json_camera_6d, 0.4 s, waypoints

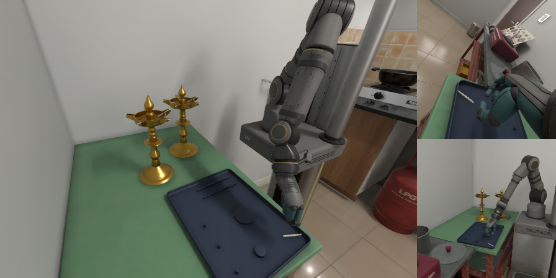R 202 203 490, -3 88 48, -1 48 -88, 6, tips 15 26 91, 15 53 91, 5 36 62. Base. Camera 467, 4 -88 -48
{"arm": {"position": [0.202, 0.203, 0.490], "rotation": [0.999, 0.037, 0.004, -0.014, 0.480, -0.877], "gripper": 0.006, "thumb": [0.015, 0.026, 0.091], "index": [0.015, 0.053, 0.091], "middle": [0.005, 0.036, 0.062]}, "base": [0.000, 0.000, 0.000]}

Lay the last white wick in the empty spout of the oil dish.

{"arm": {"position": [0.212, 0.237, 0.489], "rotation": [0.999, 0.037, 0.002, -0.016, 0.471, -0.882], "gripper": 0.006, "thumb": [0.015, 0.026, 0.091], "index": [0.015, 0.053, 0.091], "middle": [0.005, 0.036, 0.062]}, "base": [0.000, 0.000, 0.000]}
